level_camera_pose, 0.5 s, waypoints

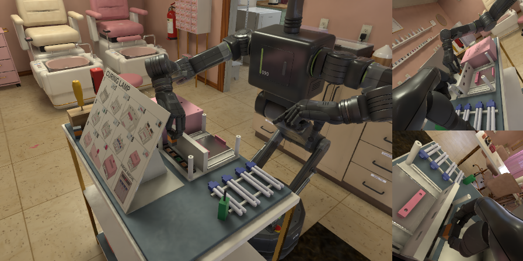R -70 463 729, -14 99 -10, 59 0 -81, 22, tips 15 28 124, 24 65 126, 6 65 125, -10 43 56, -22 42 51. L 272 374 609, -37 91 20, 80 42 -43, 65, tips 15 9 124, 15 -99 126, 6 -43 74, -10 -40 66, -22 -39 60. Base. Camera 577, 1 53 85, 100 -2 0
R482616432486599490559500419022t500500500i500500500m500500500r500500500l500500500 L568594402463591520580542457065t500500500i500500500m500500500r500500500l500500500 B500500500

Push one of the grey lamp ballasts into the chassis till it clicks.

R483620432485598489559500419007t505538483i497479492m500480491l501499500 L568593402463591520580542457064i500497499m500499499
